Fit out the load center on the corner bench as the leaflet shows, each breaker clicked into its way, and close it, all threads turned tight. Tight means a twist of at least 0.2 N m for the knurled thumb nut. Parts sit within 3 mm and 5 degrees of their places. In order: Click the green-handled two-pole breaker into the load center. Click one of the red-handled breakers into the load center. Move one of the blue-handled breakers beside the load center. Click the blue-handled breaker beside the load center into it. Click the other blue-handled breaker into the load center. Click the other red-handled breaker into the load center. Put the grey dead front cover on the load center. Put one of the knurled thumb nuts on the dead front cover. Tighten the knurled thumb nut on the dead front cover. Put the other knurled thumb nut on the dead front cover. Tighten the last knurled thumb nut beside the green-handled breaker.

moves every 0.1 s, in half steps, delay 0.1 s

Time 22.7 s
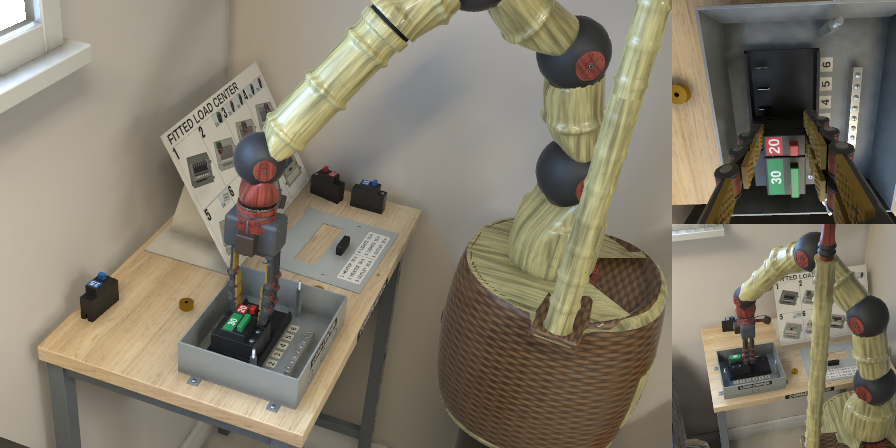C532 R481719533499600499594501467043e555577553

hold
R505494502502502499512
hold
hold
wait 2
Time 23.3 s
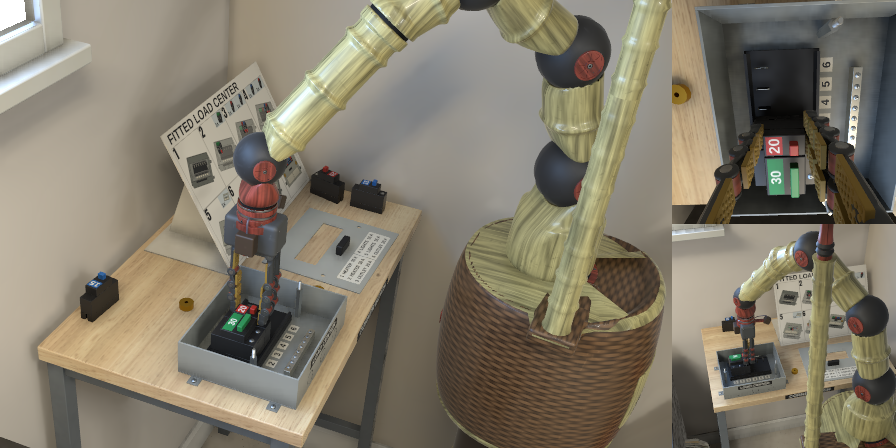C532 R481719533499600499594501467043e555577553

hold
hold
hold
R503490501
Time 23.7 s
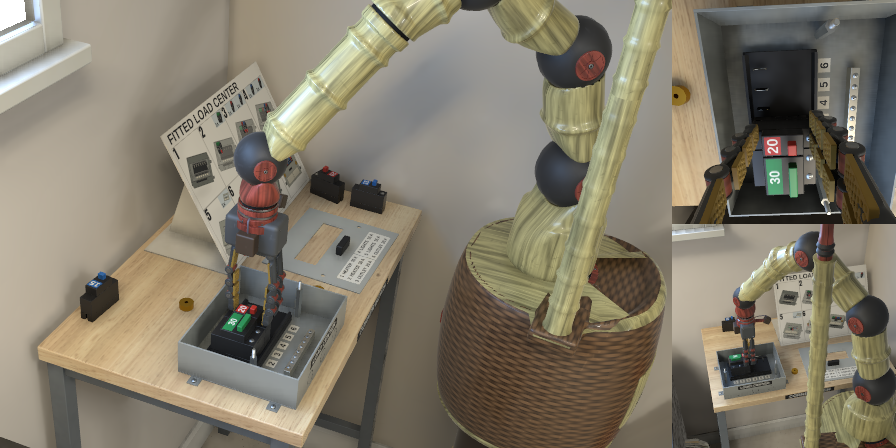C532 R482718533499600499594500467055e555577553

R503476501
R501448502500510500500
R495418503500530500500
R472406508500556500500
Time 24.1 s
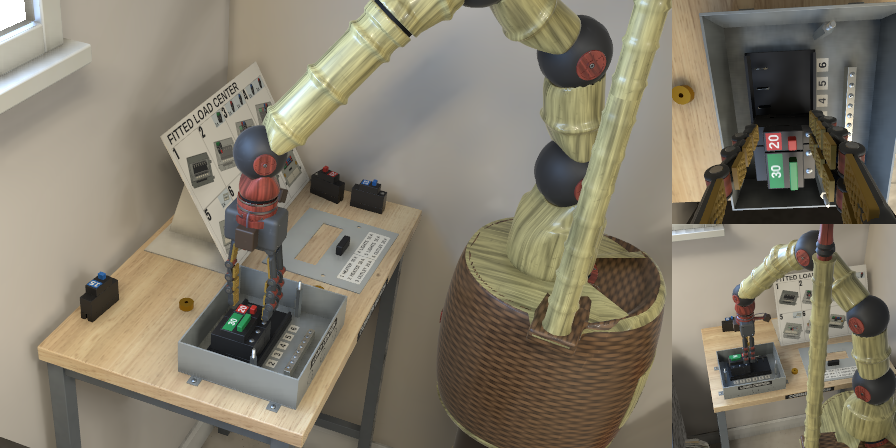C532 R482714533500600500593500464055e558575554

R440418516500582500500
R407450522501594497500
R384486525501592497500
R375514528498584501500
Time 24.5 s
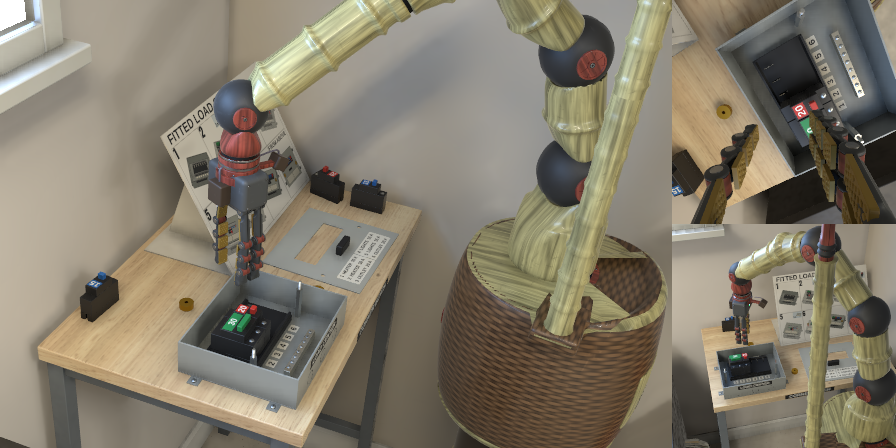C532 R471698536500600500564500423055e557573556

R375526530499578507500
R378528531499576514500
R378526531500574518500
R383526531501570520500
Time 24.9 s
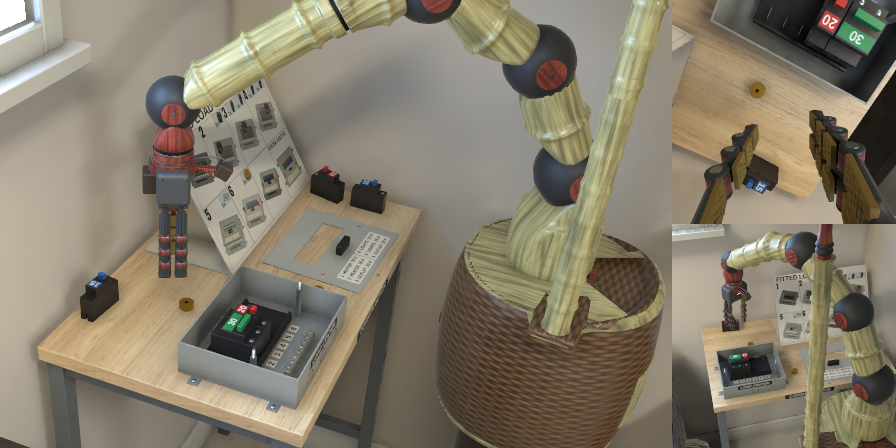C532 R444702542497600500511500401055e539585557

R390526527503564519500
R411522520502552517500
R440512514503536514500
R471504509503520510500
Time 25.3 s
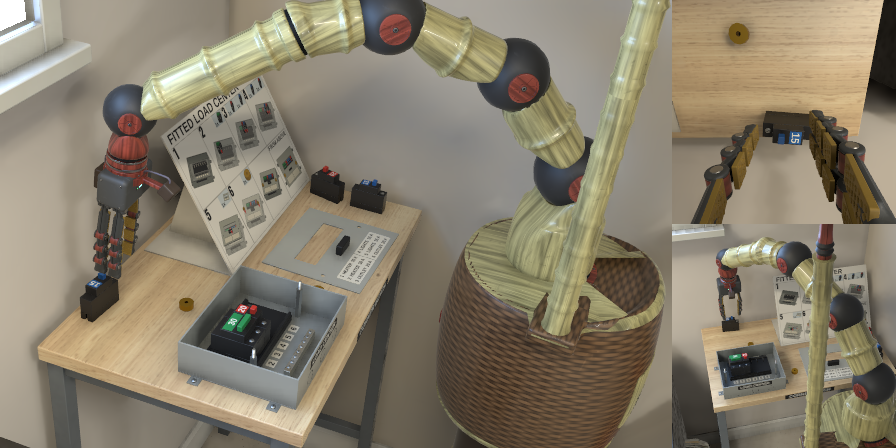C532 R422708547488599505466500406055e527598557

R491498505
R501496502501502502500
hold
hold
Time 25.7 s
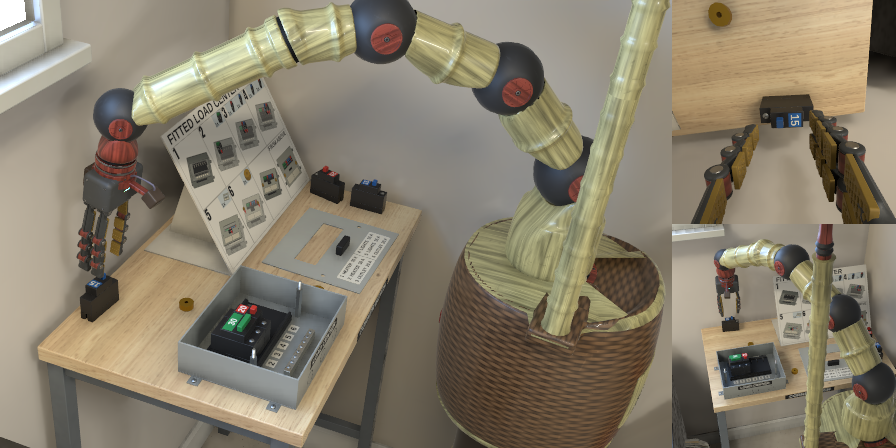C532 R417708548484598507457500410055e525601557

R502514499
R501530497
R503548496500498500500
R501554497
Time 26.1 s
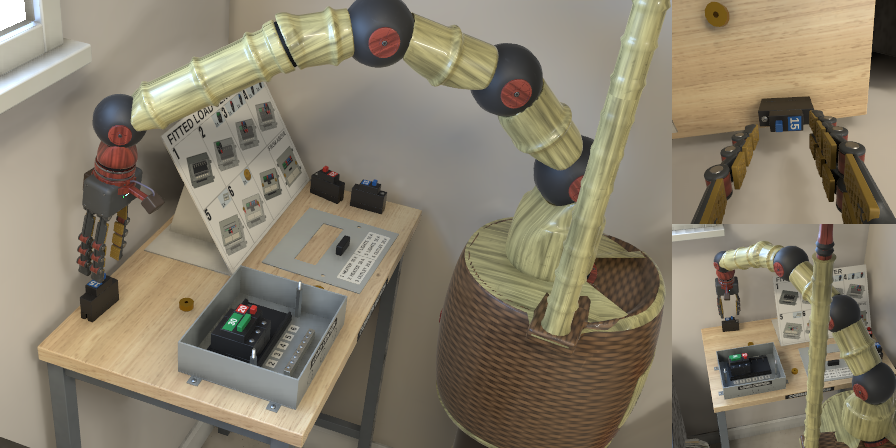C532 R417712548485599508457500410055e524603556

R504548498
R504534500
R503512501
hold
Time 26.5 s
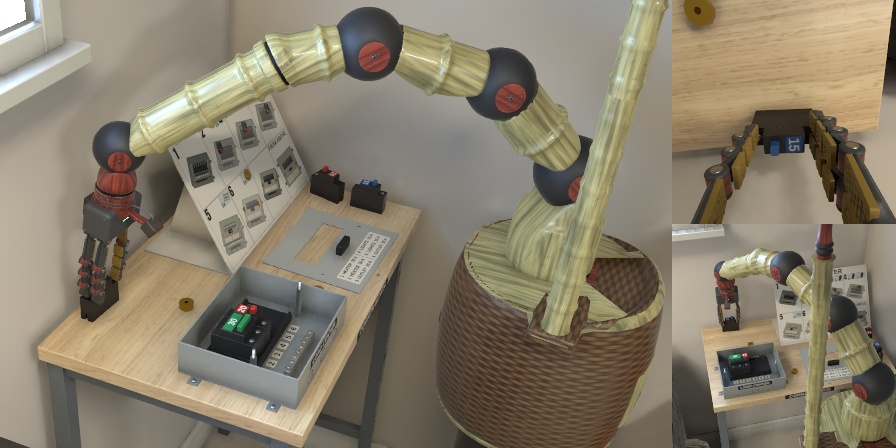C532 R417722547485599508458500409055e522608556

hold
R503496501498500501460
R503496501498500501460
R503496501500500500460
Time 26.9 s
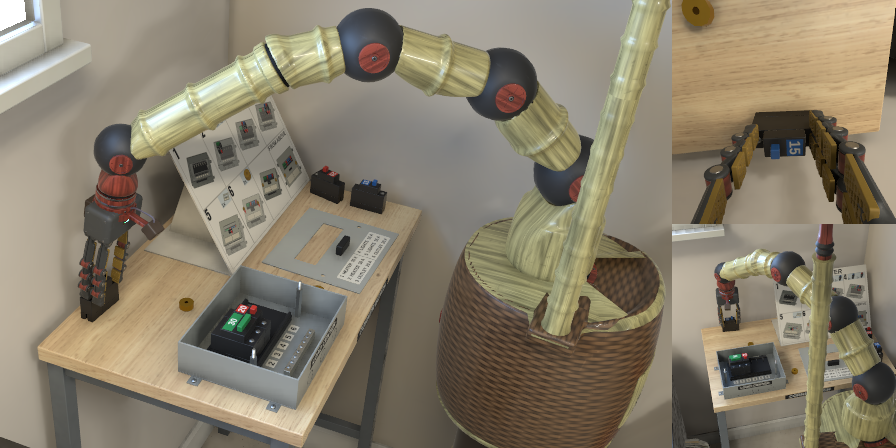C532 R417723547484599507458500409055e522608556

hold
hold
R503496501498500501460
R504496503498500501460
